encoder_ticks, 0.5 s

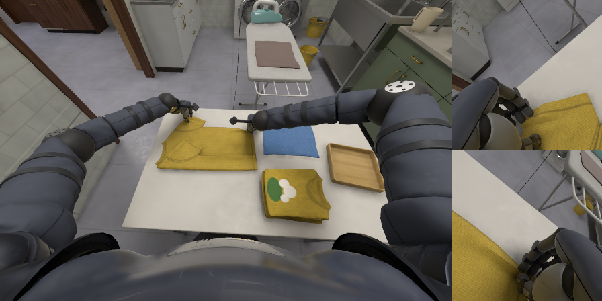R joints 89 27 -123 92 39 -52 98, 603 -119 14, 3 0 -100, 100 -5 3, 3, tips 17 44 119, 21 59 123, 4 63 124, -12 64 122, -28 66 109. L joints 65 34 -82 70 46 -46 42, 693 195 16, 4 0 -100, -99 14 -4, 24, tips 16 -29 124, 21 -69 126, 4 -67 125, -13 -67 122, -28 -69 110. Torso joints 693. Base. Head 0 57. Camera 119 0 591, 54 0 -84, 0 -100 0
3057,2353,652,3099,2494,1451,3168,3,17,44,119,21,59,123,4,63,124,-12,64,122,-28,66,109,2792,2430,1118,2849,2574,1530,2529,24,16,-29,124,21,-69,126,4,-67,125,-13,-67,122,-28,-69,110,693,0,0,2048,2048,2699

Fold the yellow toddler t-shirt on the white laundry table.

3054,2356,653,3109,2478,1444,3180,0,17,51,117,21,53,121,4,58,123,-12,58,122,-28,59,109,2788,2435,1118,2859,2567,1528,2536,0,18,-57,114,21,-54,122,4,-58,123,-13,-62,122,-28,-64,110,693,0,0,2048,2047,2699
